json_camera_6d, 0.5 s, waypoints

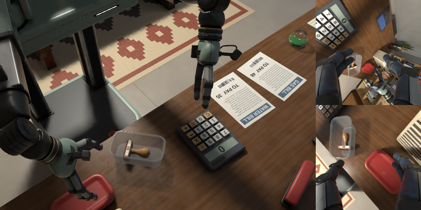R -167 172 812, 47 45 76, -8 88 -47, 115, tips 0 -67 146, 12 65 147, -12 65 147. L 117 -18 805, -7 97 23, -2 23 -97, 70, tips 0 44 146, 12 -43 146, -12 -43 147. Camera 859, -1 -61 -79
{"right": {"position": [-0.167, 0.172, 0.812], "rotation": [0.881, -0.157, -0.445, -0.079, 0.881, -0.467], "gripper": 0.115, "thumb": [0.000, -0.067, 0.146], "index": [0.012, 0.065, 0.147], "middle": [-0.012, 0.065, 0.147]}, "left": {"position": [0.117, -0.018, 0.805], "rotation": [0.997, 0.074, -0.004, -0.021, 0.227, -0.974], "gripper": 0.070, "thumb": [0.000, 0.044, 0.146], "index": [0.012, -0.043, 0.146], "middle": [-0.012, -0.043, 0.147]}}

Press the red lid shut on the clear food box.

{"right": {"position": [-0.211, 0.215, 0.790], "rotation": [0.707, -0.675, -0.212, 0.515, 0.696, -0.500], "gripper": 0.116, "thumb": [0.000, -0.067, 0.146], "index": [0.012, 0.066, 0.147], "middle": [-0.012, 0.066, 0.147]}, "left": {"position": [0.117, -0.018, 0.805], "rotation": [0.997, 0.074, -0.004, -0.021, 0.227, -0.974], "gripper": 0.070, "thumb": [0.000, 0.044, 0.146], "index": [0.012, -0.043, 0.147], "middle": [-0.012, -0.043, 0.147]}}
